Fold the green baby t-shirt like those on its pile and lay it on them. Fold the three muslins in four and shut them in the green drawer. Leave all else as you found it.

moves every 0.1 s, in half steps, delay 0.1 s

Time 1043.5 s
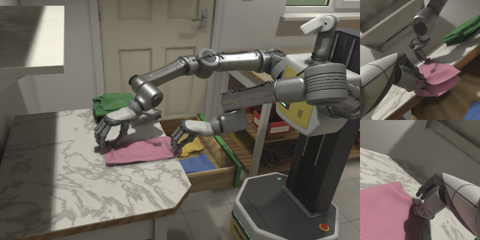C529 R448658484467591477425459448028t515529634i525573635m506573635r489574631e538612575 L508658487446584495584554508000t517457635i525448635m508447636r489449631e604575442

R488504499 Lt502480492
R493506500t499497500 Lt502480493
R498506503 Lt502480493
Lt502480493
Rt499496501 Lt502480492
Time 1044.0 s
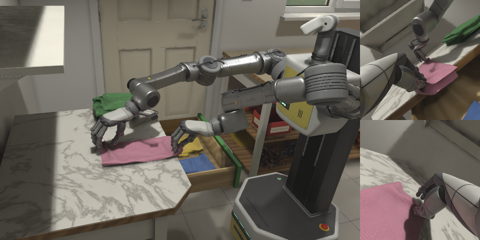C529 R445658484467591477425460448028t515529634i525573635m506573635r489574631e540616572 L508658487446584495584554508000t517457635i525448635m508447636r489449631e604575442

Lt502480492
Rt499495501 Lt502480492
R505504504t499495501 Lt502480493
R503500502 Lt502480493
R505494504t499494501i500501500m500501500 Lt502480493
R506486505499500502500 Lt502480493
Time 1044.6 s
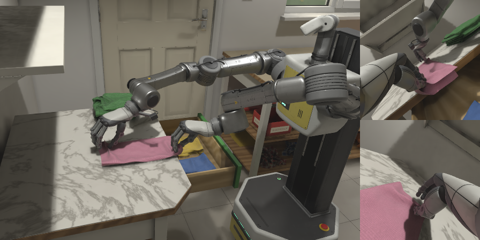C529 R445658484467591477425459448029t515528634i525573635m506573635r489574631e540616571 L508658487446584495584554508000t517457635i525448635m508447636r489449631e604575442

R508478509499500504500t499494501i500502500m500502500r500501500 Lt502480492
R513470513t500498500 Lt502480492
R519468517498500503500t500501499i500502500m500502500r500503500 Lt502480492
R529470527 Lt502480493
R539476538498498503500i500502500m500502500r500503500e489426557 Lt502480493
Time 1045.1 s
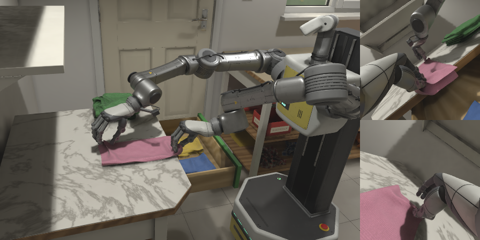C529 R446653485464590476426457448036t514523635i525575635m506576635r489576631e538608577 L508658487446584495584554508000t517457635i525448635m508447636r489449631e605575442

R549480545498498503500t500499500i500502500m500502500 Lt502480493
R559484545t500498500i500503500m500503500r500503500 Lt502480493
R562488540499500502500t500497500i500503500m500503500 Lt502480492
R566494535r500502500 Lt502480492
R569498535499500502500t499496500i500504500m500504500r500503500e508454536 Lt502480492
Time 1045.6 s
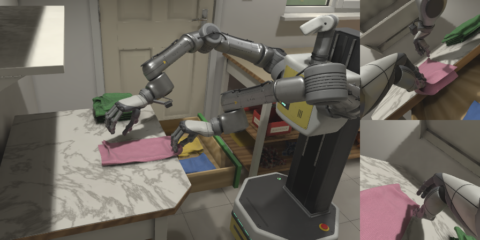C529 R458649495462588473428453449040t514522634i525579635m506579635r489580631e540583588 L508658487446584495584554508000t517457635i525448635m508447636r489449631e605575442

R573498533499502502500t500498500i500502500m500502500r500502500e498472549 Lt502480493
R571498532500502503500t499496500i500504500m500504500r500505500 Lt502480493
R572496528500502503500t500498500i500502500m500502500r500502500 Lt502480493
R572498528498500503500t499495500i500505500m500505500r500505500 Lt502480492
R569498525498500503500t500498500i500502500m500501500r500501500 Lt502480492
